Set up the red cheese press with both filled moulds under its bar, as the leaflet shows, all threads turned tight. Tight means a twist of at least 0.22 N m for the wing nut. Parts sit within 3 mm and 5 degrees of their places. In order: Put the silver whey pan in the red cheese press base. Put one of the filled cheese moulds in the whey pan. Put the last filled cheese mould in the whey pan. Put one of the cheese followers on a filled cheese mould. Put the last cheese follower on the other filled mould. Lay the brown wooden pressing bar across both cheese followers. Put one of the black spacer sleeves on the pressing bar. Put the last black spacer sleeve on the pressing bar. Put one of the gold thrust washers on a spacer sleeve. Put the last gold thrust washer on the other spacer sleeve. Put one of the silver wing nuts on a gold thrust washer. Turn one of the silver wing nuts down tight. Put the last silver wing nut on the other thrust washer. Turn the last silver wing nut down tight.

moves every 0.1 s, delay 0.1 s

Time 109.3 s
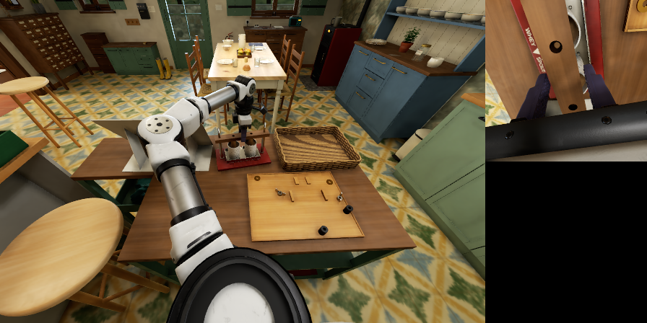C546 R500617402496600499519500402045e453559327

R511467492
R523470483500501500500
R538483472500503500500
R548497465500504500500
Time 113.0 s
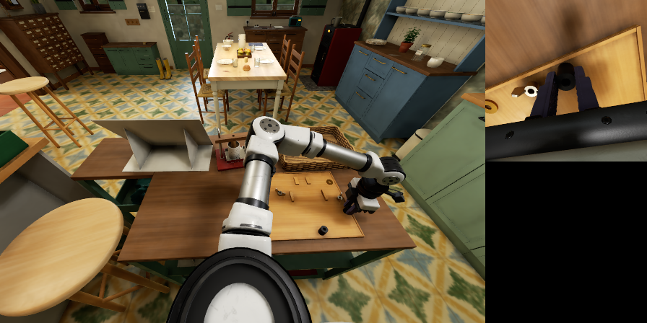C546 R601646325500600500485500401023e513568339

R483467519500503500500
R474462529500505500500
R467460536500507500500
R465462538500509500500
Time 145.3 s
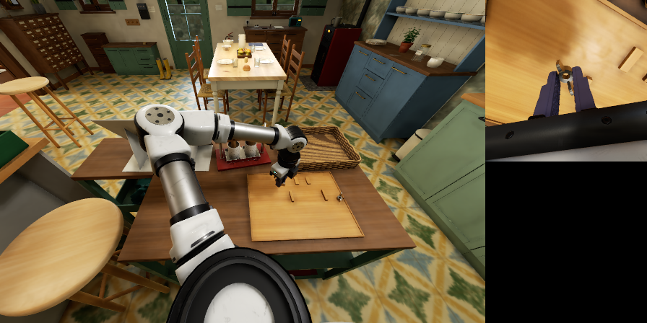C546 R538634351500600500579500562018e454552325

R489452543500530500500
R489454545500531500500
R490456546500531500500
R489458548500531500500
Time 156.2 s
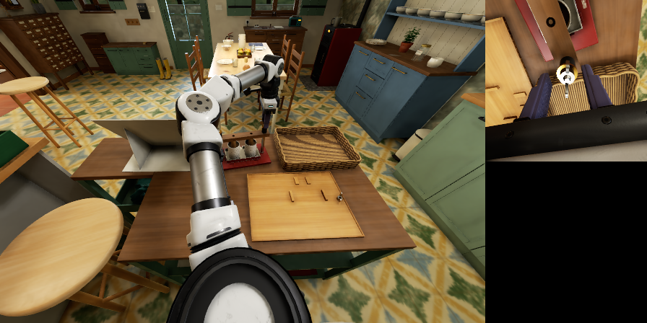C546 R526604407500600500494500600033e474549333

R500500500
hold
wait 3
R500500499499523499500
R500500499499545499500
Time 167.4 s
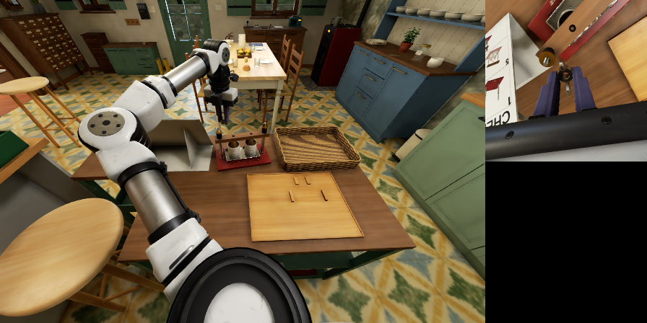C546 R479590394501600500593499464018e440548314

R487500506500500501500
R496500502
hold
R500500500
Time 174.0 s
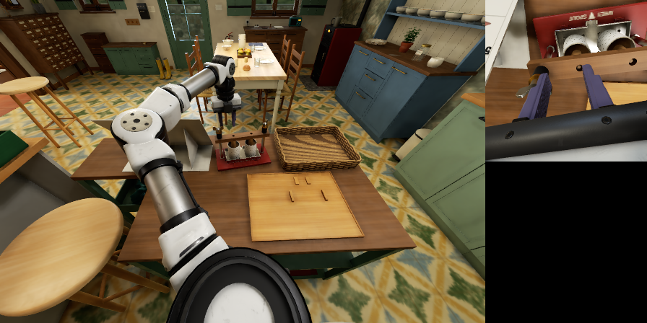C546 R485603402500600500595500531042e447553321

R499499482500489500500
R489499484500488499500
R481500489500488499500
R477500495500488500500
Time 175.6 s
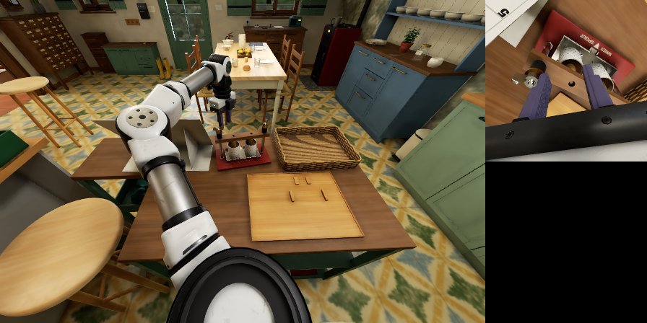C546 R482603406500600500555500583042e449551322

R499500480500488500500
R488500481500488500500
R480499488499488500500
R476499496499488500500
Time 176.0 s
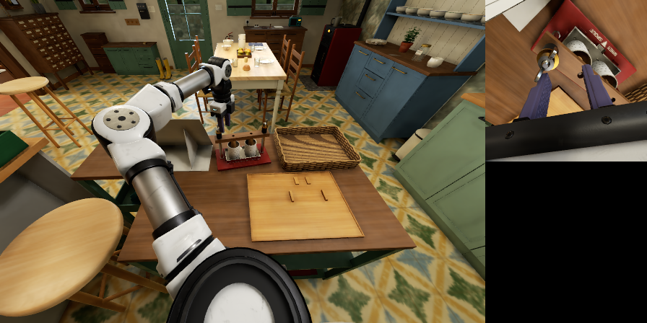C546 R481603398500600501541499591041e443549316

R474500503499488500500
R475501508500488500500
R482501514500488500500
R491501516500489500500
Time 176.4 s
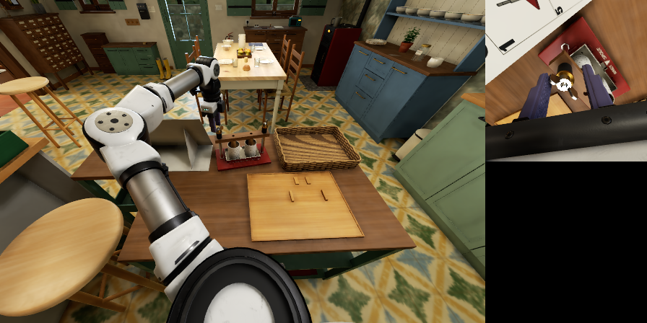C546 R471603400500600500524500597042e441549314

R497501503500493500500
R501501487
R508501482
R516501487
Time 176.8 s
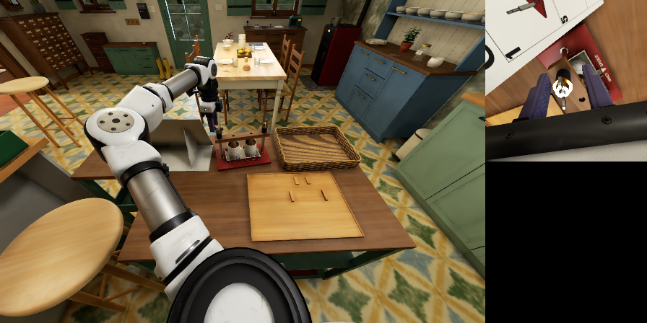C546 R470603400500600500516500599042e441549315

R514501493
R506501497
hold
R500500500500500500460
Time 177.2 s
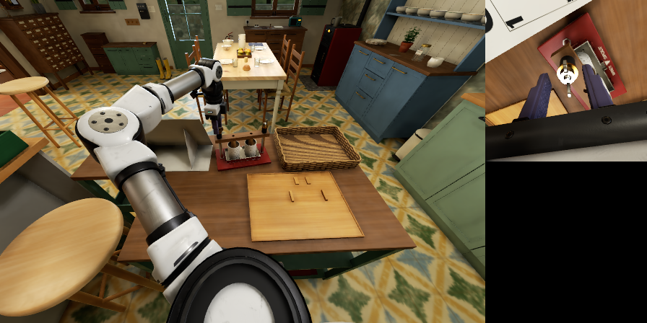C546 R474604397500600500516500599042e440547313

R500500501500500500460
R500500500500500500460
R500500500500500500466
hold
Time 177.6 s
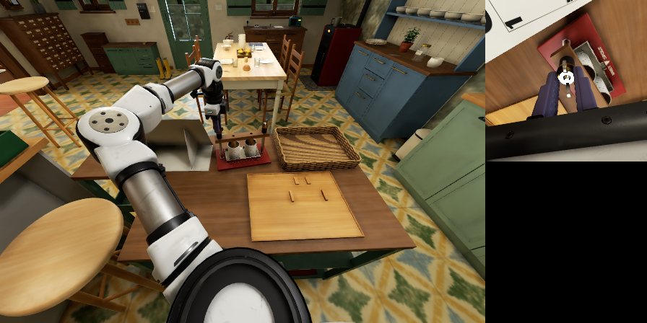C546 R474604397500600500516499599018e440548313

hold
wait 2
R500500499499523500500
R500500499499545500500
R500500499500557500500
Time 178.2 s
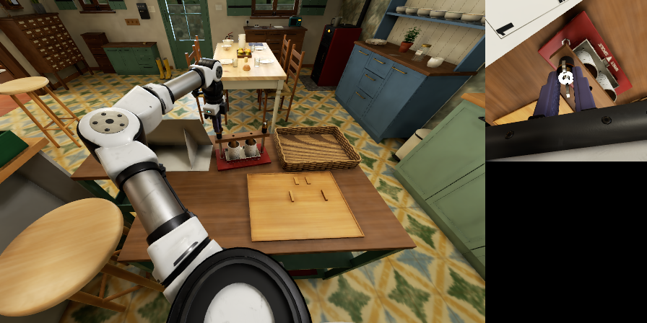C546 R474604397500600500535500593018e440548313

R500500499500558500500
R500500498500558500500
R500500498499558500500
R500500498499558500500
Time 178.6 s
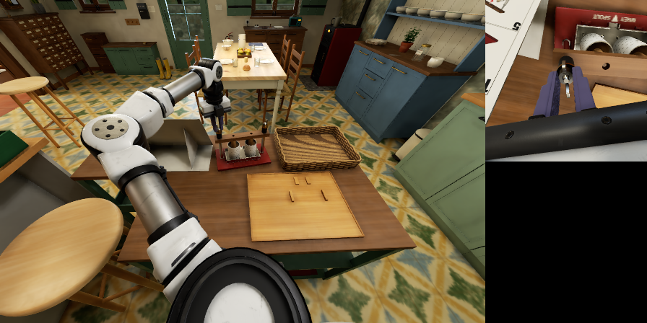C546 R474604397500600501592500539018e439551314

R500500498499558500500
R499500498499558500500
R499500498499555500500
R499500498499543500500
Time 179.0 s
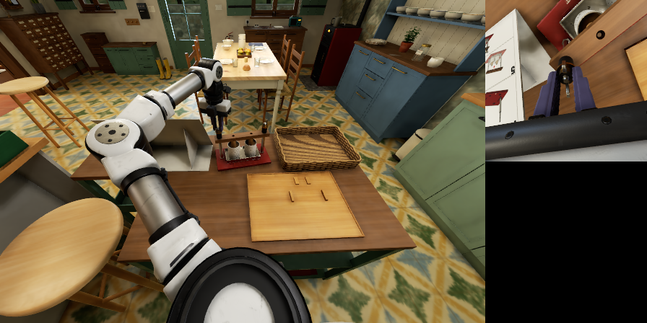C546 R474604397500600500592500461018e438555314

R499500499500530500500
R500500500500522499500
R500500500500520500500
R501500500500520500500
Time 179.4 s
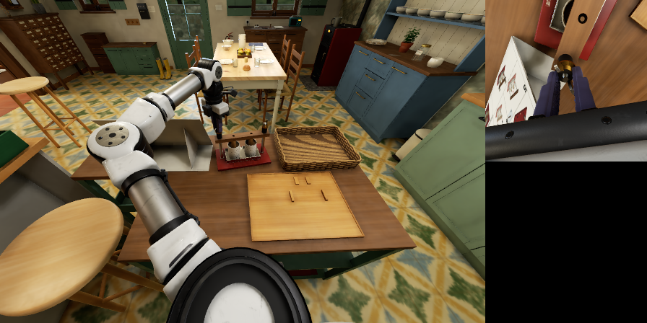C546 R474604397501600500568500427018e438556314

R501500500500520500500
R501500500500515499500
R501500500500510500500
R500500499499508500500
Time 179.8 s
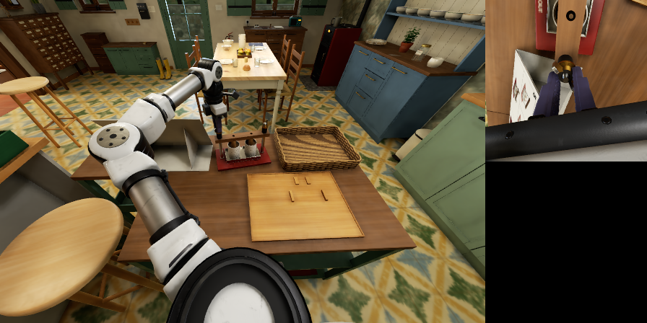C546 R474604397500600500550500413018e438557315

R500500499499508500500
R501500499500507499500
R501500499500507500500
R501500499500512500500
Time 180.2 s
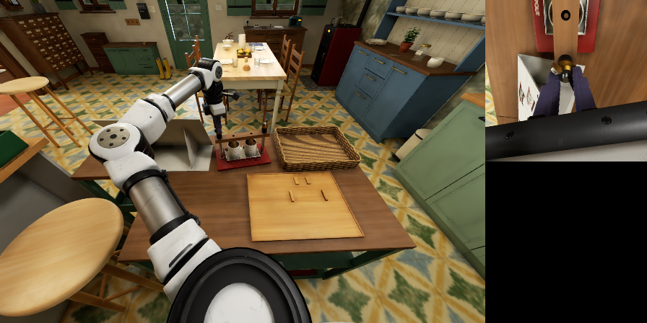C546 R474604397500600500541500409018e438557315

R501500499499516500500
R501500499499515499500
R500500499499511499500
R500500500500498500500
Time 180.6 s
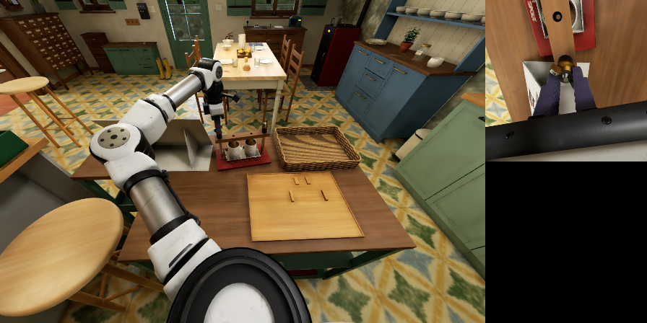C546 R474604397500600500524500403018e438558315

hold
hold
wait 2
R500500500500499500515
hold
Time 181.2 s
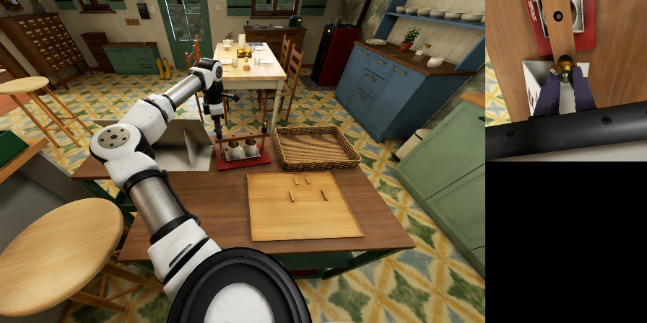C546 R474604397500600500527500404018e438558315

hold
hold
R500498500
R500490500
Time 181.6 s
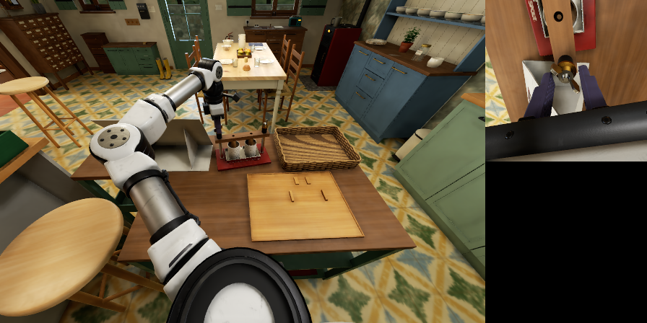C546 R474604397500600500527500404033e438558315

R501479497
R503469486
R504464474500500500540
R506464462500500500540
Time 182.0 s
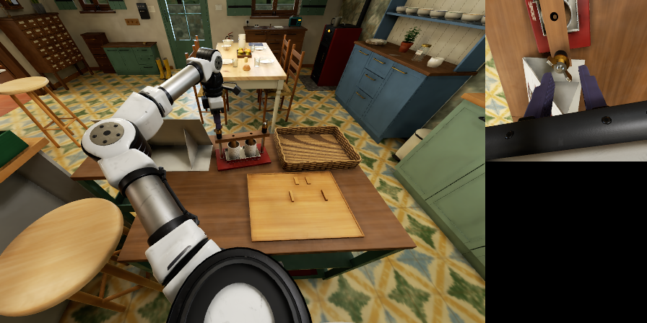C546 R475594394500600500528500404033e438554313

R507469456500500500540
R508477453499500500540
R508483456499500499540
R506490466499500499533
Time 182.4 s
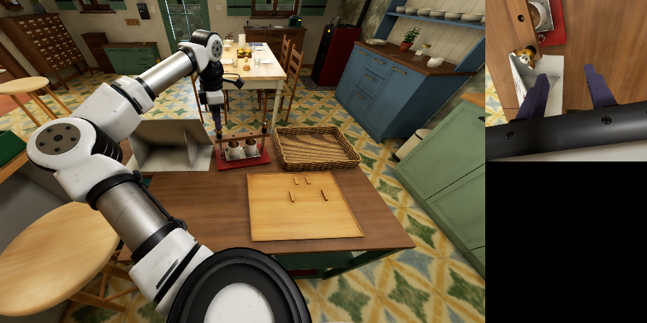C546 R478583376499600501527501404054e431547303

R504496477
R502499489
R501500496
hold
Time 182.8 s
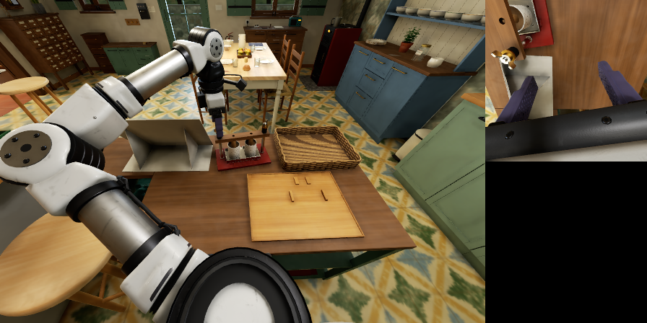C546 R479581368500600500528500404080e427545296

hold
hold
hold
hold
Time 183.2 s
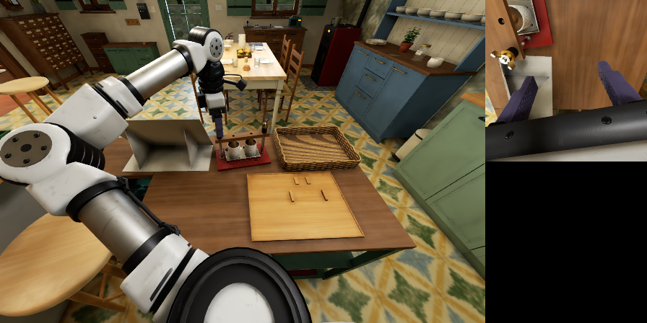C546 R479581368500600500528500404080e427545296

hold
hold
hold
hold
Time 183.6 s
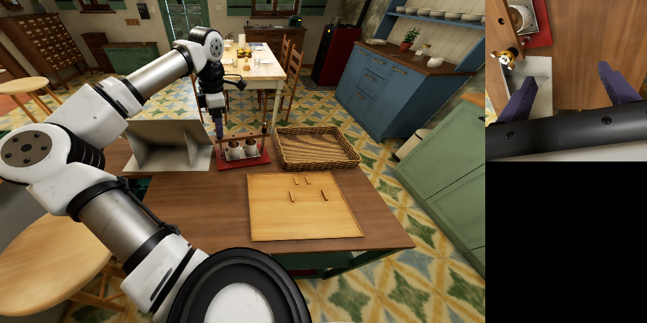C546 R479581368500600500528500404080e427545296

done
